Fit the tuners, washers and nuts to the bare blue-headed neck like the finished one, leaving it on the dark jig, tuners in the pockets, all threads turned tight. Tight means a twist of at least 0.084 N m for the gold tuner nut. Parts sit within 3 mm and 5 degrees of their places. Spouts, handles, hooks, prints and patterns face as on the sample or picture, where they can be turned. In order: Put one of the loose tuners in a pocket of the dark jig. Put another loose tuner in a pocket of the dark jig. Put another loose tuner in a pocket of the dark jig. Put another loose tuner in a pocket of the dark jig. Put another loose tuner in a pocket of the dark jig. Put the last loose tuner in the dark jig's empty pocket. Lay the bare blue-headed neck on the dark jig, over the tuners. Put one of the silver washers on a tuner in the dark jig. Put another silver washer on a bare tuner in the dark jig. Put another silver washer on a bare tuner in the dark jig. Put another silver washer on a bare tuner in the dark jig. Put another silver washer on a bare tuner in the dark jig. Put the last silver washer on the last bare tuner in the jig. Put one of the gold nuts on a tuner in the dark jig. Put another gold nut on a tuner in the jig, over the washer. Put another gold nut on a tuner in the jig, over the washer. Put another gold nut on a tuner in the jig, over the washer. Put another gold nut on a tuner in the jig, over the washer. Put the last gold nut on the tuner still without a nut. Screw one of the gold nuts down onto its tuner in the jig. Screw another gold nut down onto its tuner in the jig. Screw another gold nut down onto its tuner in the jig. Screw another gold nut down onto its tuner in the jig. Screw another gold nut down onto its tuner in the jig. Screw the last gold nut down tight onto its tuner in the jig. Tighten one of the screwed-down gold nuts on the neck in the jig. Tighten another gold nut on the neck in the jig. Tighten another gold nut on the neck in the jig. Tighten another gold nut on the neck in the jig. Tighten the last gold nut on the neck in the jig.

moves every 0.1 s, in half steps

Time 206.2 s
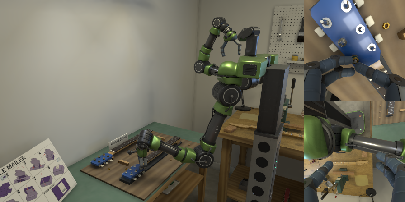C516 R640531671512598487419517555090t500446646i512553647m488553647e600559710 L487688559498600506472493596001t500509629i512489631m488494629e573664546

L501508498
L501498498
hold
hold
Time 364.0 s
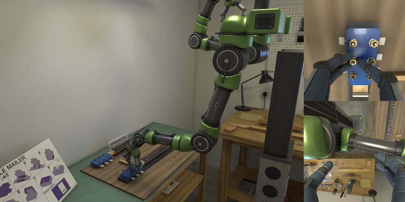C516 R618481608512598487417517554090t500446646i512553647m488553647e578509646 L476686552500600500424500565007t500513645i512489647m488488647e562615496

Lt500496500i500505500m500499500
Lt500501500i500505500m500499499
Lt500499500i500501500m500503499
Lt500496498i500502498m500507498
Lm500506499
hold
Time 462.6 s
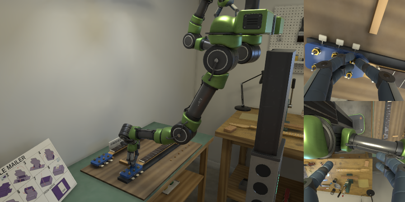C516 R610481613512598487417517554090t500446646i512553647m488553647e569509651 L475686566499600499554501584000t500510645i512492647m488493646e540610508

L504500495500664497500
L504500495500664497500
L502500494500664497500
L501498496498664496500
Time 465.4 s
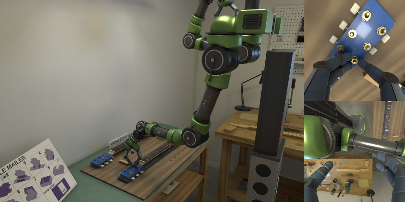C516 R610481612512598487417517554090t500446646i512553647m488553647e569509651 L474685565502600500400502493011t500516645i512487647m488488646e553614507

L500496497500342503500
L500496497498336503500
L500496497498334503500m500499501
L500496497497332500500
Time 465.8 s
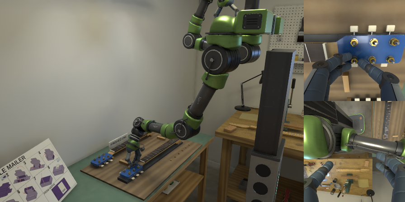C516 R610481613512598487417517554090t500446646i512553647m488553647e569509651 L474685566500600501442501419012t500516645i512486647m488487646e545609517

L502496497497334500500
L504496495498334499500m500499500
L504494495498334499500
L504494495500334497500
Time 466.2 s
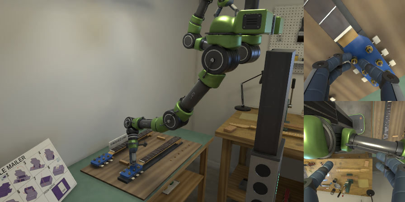C516 R610481613512598487417517554090t500446646i512553647m488553647e569509651 L474685566499600501528501404013t500516645i512486647m488486647e532600526

L505494496500334497500
L505496496500334497500
L504496498500334497500
L501498498501334498500
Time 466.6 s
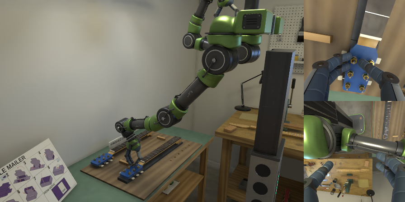C516 R610481613512598487417517554090t500446646i512553647m488553647e569509651 L475685566499600500592501462013t500516645i512486647m488486647e524596525

L503498500501334498500
L503498500501334498500
L503496500501334498500
L503496500504334498500
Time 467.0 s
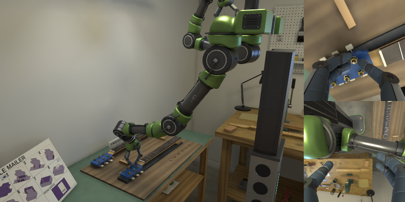C516 R610481612512598487417517554090t500446646i512553647m488553647e569509651 L474685566499600499588502548013t500516645i512486647m488486647e529603516

L503498500503334500500
L501498498503334500500
L501498498503332500500
L501500498502332501500
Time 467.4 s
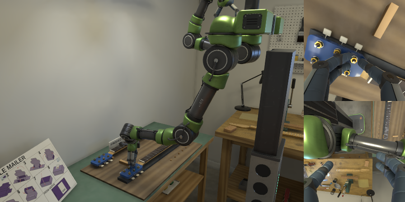C516 R610481612512598487417517554090t500446646i512553647m488553647e569509651 L474685566501600498516502599013t500516645i512486647m488486647e542611507

L500502500503340502500
L499504502502354504500
L497504500504370505500
L498502503504408505500
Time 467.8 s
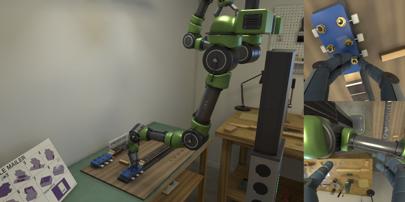C516 R610481612512598487417517554090t500446646i512553647m488553647e569509651 L474686566501600499441502581013t500516645i512486647m488486647e553615503

hold
L500498500
hold
hold
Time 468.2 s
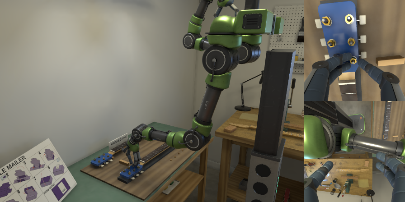C516 R610481613512598487417517554090t500446646i512553647m488553647e569509651 L474686566500600500430500571013t500516645i512486647m488486647e555615502

hold
Lt500497500i500504500m500504500
L501496496500502500500t500496500i500505500m500505500
L501496496500520500500t500496500i500505500m500505500
L501498496500542500500t500496500i500505500m500505500
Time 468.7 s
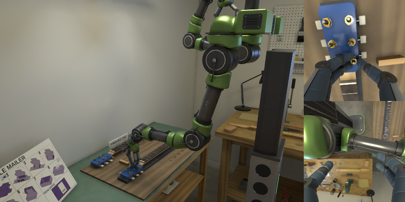C516 R610481613512598487417517554090t500446646i512553647m488553647e569509651 L474686566500600500433500575006t500513645i512490647m488490647e555615502

L502500497498578499500t500501500i500506500m500505500
L504500498498606499500t500498499i500502499m500501499
L503500500500630500500t500494497i500503498m500502498
L502500501503648500500t500491497
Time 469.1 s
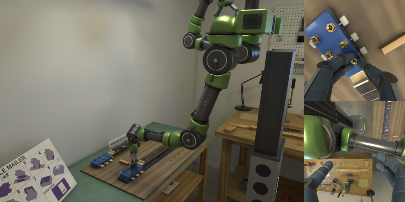C516 R610481612512598487417517554090t500446646i512553647m488553647e569509651 L474686566500600498483502599003t500513645i512493646m488493646e550614503

L503498500503658500500t500493497i500504498m500503499
L504498498503664500500t500494498
L504498498501666498500m500503499
L504498495501666498500
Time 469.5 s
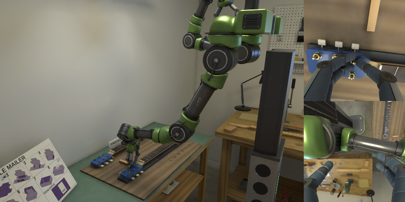C516 R610481613512598487417517554090t500446646i512553647m488553647e569509651 L474686566499600499565502576001t500512645i512493646m488493646e538609509

L504498495500666497500
L504498495500666497500
L504498495500666497500
L502496494500666497500
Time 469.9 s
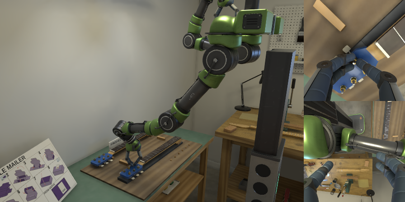C516 R610481613512598487417517554090t500446646i512553647m488553647e569509651 L474686566499600501600501496001t500512645i512493646m488493646e526600519

L502496494498666499500
L502496494498666499500
L501498496498666499500
L501498496497666500500
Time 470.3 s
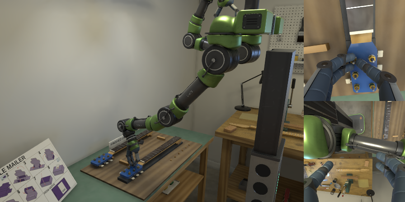C516 R610481613512598487417517554090t500446646i512553647m488553647e569509651 L474686565500600501559501420001t500511645i512493646m488493646e525596527

L501498496497666500500
L501498496497666500500
L500498497497666500500
L500498497499666502500
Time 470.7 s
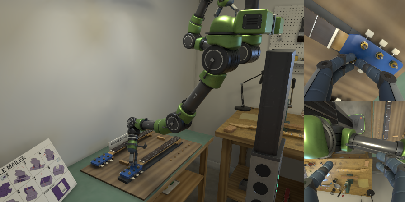C516 R610481612512598487417517554090t500446646i512553647m488553647e569509651 L474686565501600501474501403000t500511645i512493646m488493646e536603524

L500498497499666502500
L500498497500666503500t500497499i500502499
L501500498500666503500
L501500498500666503500
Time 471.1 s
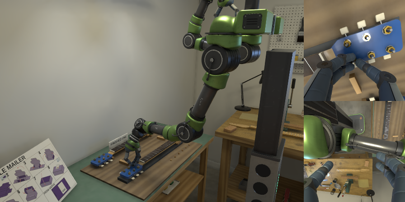C516 R610481613512598487417517554090t500446646i512553647m488553647e569509651 L474686565502600500408502460000t500511645i512494646m488494645e548611514

L503500500502658504500
L500500500502646504500
L500500500505630504500t500496499m500501500
L500500500503590502500t500498499i500499500m500498500
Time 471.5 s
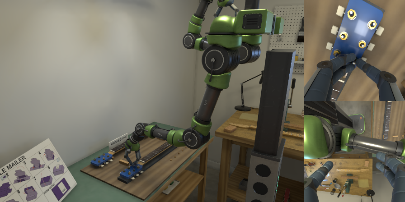C516 R610481612512598487417517554090t500446646i512553647m488553647e569509651 L474686566501600499407501536000t500511645i512494645m488494645e554615505

L500498500503544502500t500501500i500495501m500495501
L501496498503500502500t500504500i500492501m500492501
L502494497503468500500t500505501i500492501m500492502
L502494497503432500500i500495501m500493502
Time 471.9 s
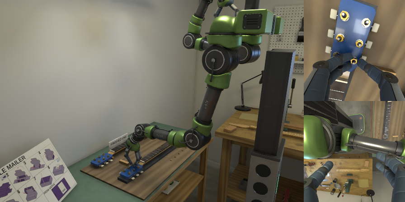C516 R610481613512598487417517554090t500446646i512553647m488553647e569509651 L474685565500600500408500539011t500515645i512487646m488487646e555615503

L501492498501402498500m500497501
L501494498500374500500
L500494497499354502500m500501500
L500496497499342502500
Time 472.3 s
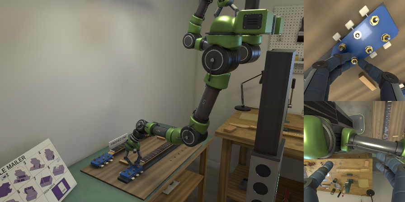C516 R610481612512598487417517554090t500446646i512553647m488553647e569509651 L474685565502600500404502474013t500516645i512486647m488485647e552613508

L500496497498336503500
L500496497499334502500
L501496496499334502500
L502496497497334500500
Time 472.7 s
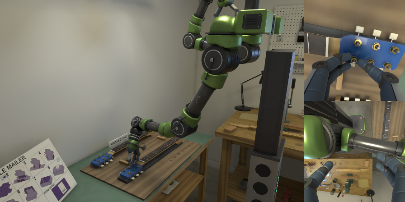C516 R610481613512598487417517554090t500446646i512553647m488553647e569509651 L474685565500600502460501408013t500516645i512486647m488486647e542607520

L504496495498334499500
L504496495497334498500
L504496495500334497500
L504496498500334497500
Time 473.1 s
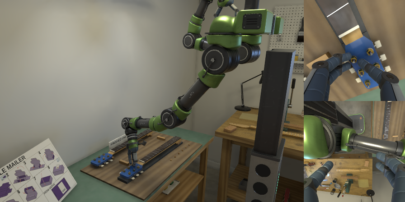C516 R610481613512598487417517554090t500446646i512553647m488553647e569509651 L474685565499600501547501412013t500516645i512486647m488486647e529599527

L504496498500334497500
L504496498500334497500
L504496498500334497500
L504496498501334498500
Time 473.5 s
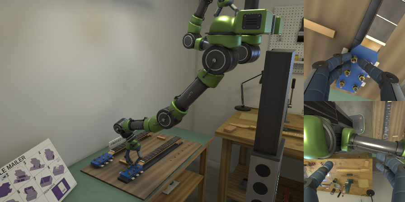C516 R610481613512598487417517554090t500446646i512553647m488553647e569509651 L474685566499600500598501481013t500516645i512486647m488486647e524597524

L504498498501334498500
L503498500501334498500
L503498500503334500500
L502498501503334500500
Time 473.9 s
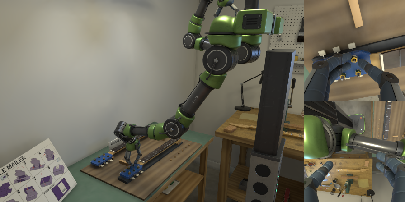C516 R610481612512598487417517554090t500446646i512553647m488553647e569509651 L474685566499600498576501565013t500516645i512486647m488486647e532605513

L500498500503334500500
L500498500503334500500
L500500497502332501500
L501502498503340502500t500495500i500506500m500506500
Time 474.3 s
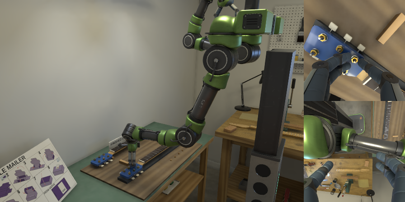C516 R610481612512598487417517554090t500446646i512553647m488553647e569509651 L474685565502600498496502600012t500516645i512486647m488486647e545612505

L500504500502352504500
L497504500504366505500t500495500i500506500m500506500
L497502500504404505500t500501500i500506500m500506500
L497502500502444504500t500498499i500502499m500502499
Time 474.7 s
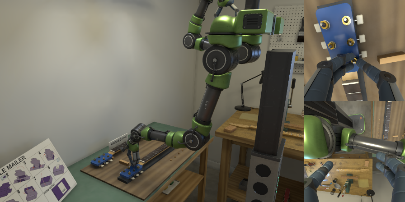C516 R610481613512598487417517554090t500446646i512553647m488553647e569509651 L474685566501600500434500575003t500513646i512492647m488493647e554615502

Lt500495498i500503498m500503498
Lt500494498i500503498
L501500498t500494498m500504498
Li500503499
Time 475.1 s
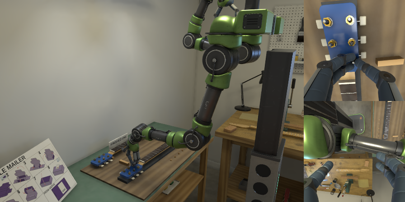C516 R610481612512598487417517554090t500446646i512553647m488553647e569509651 L474685566500600500430500571000t500509644i512494646m488493646e555615502

L502502497500502500500t500497499
L502502497500518500500t500497499
L502502497500542500500t500496498i500502499m500504498
L504502495498576499500
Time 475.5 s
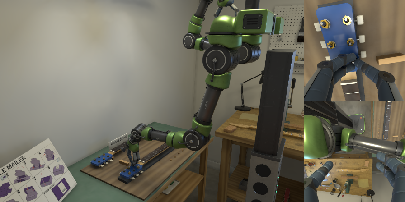C516 R610481613512598487417517554090t500446646i512553647m488553647e569509651 L474685566500600500438500579000t500508644i512495645m488495645e554615502

L505502496498604499500
L504502498500630500500
L504502498503648500500
L504502498503660500500
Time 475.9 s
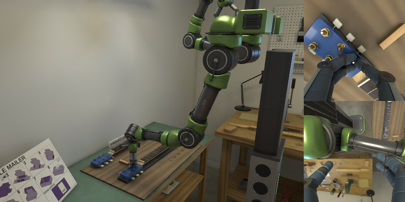C516 R610481613512598487417517554090t500446646i512553647m488553647e569509651 L474685566500600498501502600000t500508644i512495645m488496645e548613504

L504502498504666498500
L504502498502668497500
L504502495502668497500
L504502495502668497500
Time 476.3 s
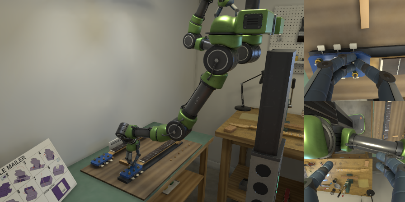C516 R610481612512598487417517554090t500446646i512553647m488553647e569509651 L474685566498600499578502562000t500508644i512495645m488497644e535607511

L504502495501668496500
L504502495500668497500
L504500495500668497500
L504500495498668496500
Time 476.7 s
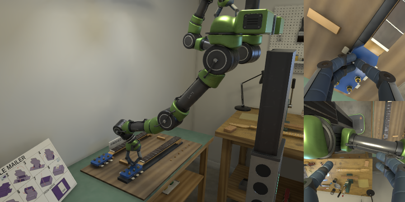C516 R610481613512598487417517554090t500446646i512553647m488553647e569509651 L474686565498600501597502478000t500508644i512495645m488497644e525598521

L502500494498668496500
L502500494497668498500
L502502494497668498500
L501502496497668500500
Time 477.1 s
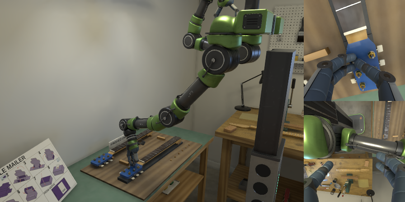C516 R610481613512598487417517554090t500446646i512553647m488553647e569509651 L474686565499600501543502410000t500508644i512495645m488497644e527597527

L501502496497670500500
L502502497497670500500
L502502497496670499500
L502502497497668500500
